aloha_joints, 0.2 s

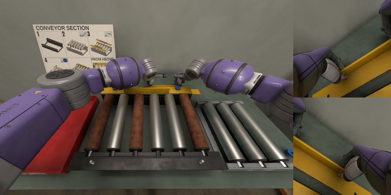R joints 107 40 -88 79 53 -54 50, 670 -201 28, 0 0 -100, 100 0 0, 1, tips 15 38 124, 24 54 125, 6 54 125, -10 43 56. L joints 109 9 -92 65 47 -64 67, 670 -21 27, 0 0 -100, -100 -1 0, 1, tips 15 -38 124, 24 -54 126, 6 -54 125, -10 -43 56. Torso joints 370. Base. Head 0 47. Camera 184 0 449, 68 0 -73, 0 -100 0
[1.903, 0.161, -1.601, 1.126, 0.822, -1.111, 1.169, 0.01, 0.015, -0.038, 0.124, 0.024, -0.054, 0.126, 0.006, -0.054, 0.125, -0.010, -0.043, 0.056, 1.869, 0.705, -1.542, 1.378, 0.925, -0.942, 0.876, 0.01, 0.015, 0.038, 0.124, 0.024, 0.054, 0.125, 0.006, 0.054, 0.125, -0.010, 0.043, 0.056, 0.370, 0.000, 0.000, 0.000, -0.001, 0.821]

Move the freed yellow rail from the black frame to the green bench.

[1.904, 0.160, -1.601, 1.125, 0.824, -1.113, 1.168, 0.02, 0.015, -0.037, 0.124, 0.024, -0.055, 0.126, 0.006, -0.055, 0.125, -0.010, -0.043, 0.056, 1.870, 0.706, -1.542, 1.378, 0.927, -0.944, 0.875, 0.02, 0.015, 0.037, 0.123, 0.023, 0.056, 0.125, 0.006, 0.055, 0.125, -0.010, 0.043, 0.056, 0.370, 0.000, 0.000, 0.000, -0.001, 0.820]
